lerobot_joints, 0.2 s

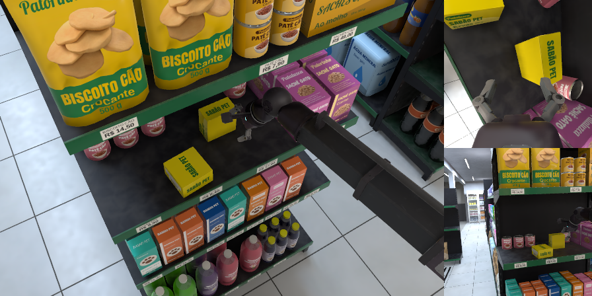R joints -55 158 158 13 -59 103, 533 758 1141, 14 54 -83, 74 50 45, 70. Torso joints 803. Camera -189 616 2064, 56 14 -81, 26 -97 1
{"j1.pos": -55.1, "j2.pos": 158.1, "j3.pos": 158.1, "j4.pos": 12.9, "j5.pos": -58.6, "j6.pos": 102.5, "grip.pos": 100, "t1.pos": 803.0}

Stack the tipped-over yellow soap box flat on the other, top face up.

{"j1.pos": -54.3, "j2.pos": 172.0, "j3.pos": 172.0, "j4.pos": 16.4, "j5.pos": -60.2, "j6.pos": 99.7, "grip.pos": 100, "t1.pos": 803.0}
